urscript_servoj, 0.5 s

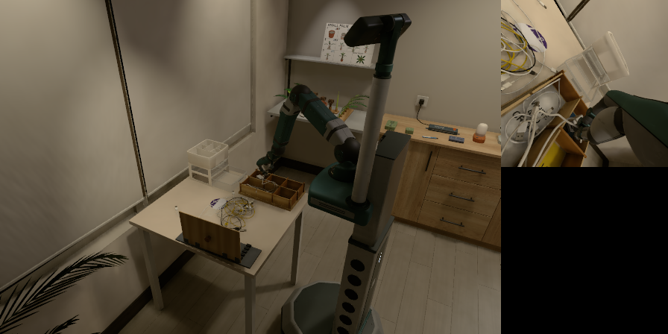R joints 20 57 106 -20 -28, 581 -189 116, -4 -29 -96, 100 4 -6, 0, tips 14 41 125, 23 47 125, 7 49 127. Torso joints 756. Base. Camera -329 1239 1151, 50 -70 -51, -82 -58 0
servoj([0.3438, 0.9904, 1.8565, -0.3524, -0.4890])
rq_move(255)
set_thumb([0.014, 0.041, 0.125])
set_index([0.023, 0.047, 0.125])
set_middle([0.007, 0.049, 0.127])
set_torso([0.756])
set_base([0.000, 0.000, 0.0000])

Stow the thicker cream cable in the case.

servoj([0.3057, 1.0018, 1.8292, -0.3458, -0.4747])
set_thumb([0.016, 0.056, 0.120])
set_index([0.022, 0.043, 0.124])
set_middle([0.005, 0.041, 0.123])
set_base([0.000, 0.000, -0.0003])
